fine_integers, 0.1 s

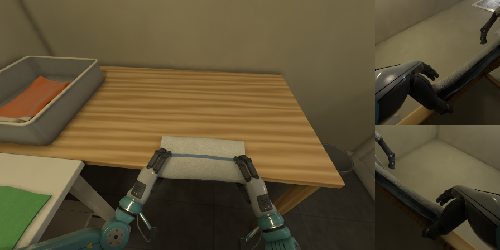R 463 -129 7, 85 30 -42, 40 15 91, 78, tips 15 1 125, 21 93 126, 4 93 125. L 464 113 7, 85 -31 -43, -40 15 -90, 78, tips 15 0 125, 21 -93 125, 4 -93 125. Base. Head 6 46. Camera 186 8 494, 69 7 -72, 10 -99 0
46340,-12949,724,12766,18260,11540,7771,1515,51,12451,2099,9325,12555,439,9318,12538,46411,11321,700,-12790,18315,-11619,7820,1513,18,12457,2095,-9308,12527,428,-9296,12531,0,0,0,1010,7999

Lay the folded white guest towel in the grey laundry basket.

46343,-12947,825,12770,18261,11535,6942,1515,451,12451,2099,8925,12555,439,8818,12538,46410,11318,796,-12796,18319,-11612,6942,1512,-382,12457,2095,-8808,12527,428,-8796,12531,12,2,1,998,7995
